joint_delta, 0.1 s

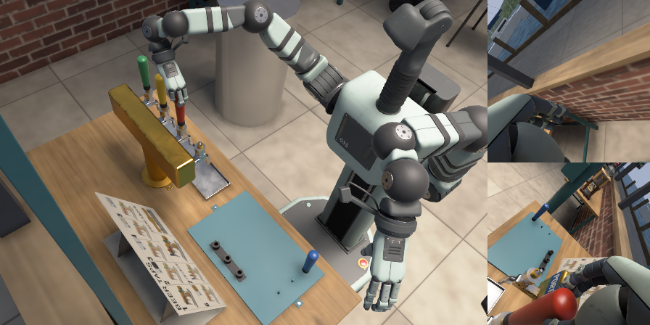R joints 148 38 9 59 53 -90 -146, 471 -410 380, 0 0 -100, 15 99 0, 26, tips 12 19 105, 20 57 106, 5 57 105, -9 34 55. L joints 166 5 17 71 74 -47 -13, 496 300 544, 1 0 -100, -66 -75 -1, 81, tips 13 10 103, 18 -89 104, 3 -89 105, -11 -90 102. Torso joints 691. Base. Camera 862 337 1237, -39 -43 -81, -80 60 7

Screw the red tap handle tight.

R511520529511533540522484t501514497i499493499m500496499r500500498 B500500500
